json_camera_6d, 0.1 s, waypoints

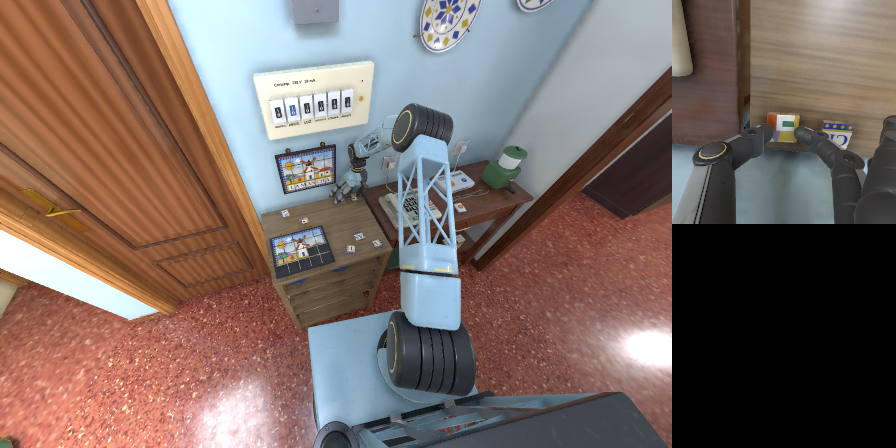R 100 -162 1232, -2 60 80, -93 30 -24, 27, tips 0 -26 176, 30 124 157, 0 24 178, -30 124 157. Camera 894, 0 -62 -78
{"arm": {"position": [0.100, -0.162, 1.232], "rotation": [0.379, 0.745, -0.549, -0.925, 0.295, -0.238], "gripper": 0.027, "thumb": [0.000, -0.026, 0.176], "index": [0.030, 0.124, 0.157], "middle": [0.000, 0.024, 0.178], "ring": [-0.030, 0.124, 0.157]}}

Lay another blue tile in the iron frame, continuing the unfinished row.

{"arm": {"position": [0.100, -0.161, 1.233], "rotation": [0.379, 0.745, -0.549, -0.925, 0.295, -0.239], "gripper": 0.006, "thumb": [0.000, -0.020, 0.176], "index": [0.030, 0.125, 0.157], "middle": [0.000, 0.017, 0.178], "ring": [-0.030, 0.124, 0.157]}}
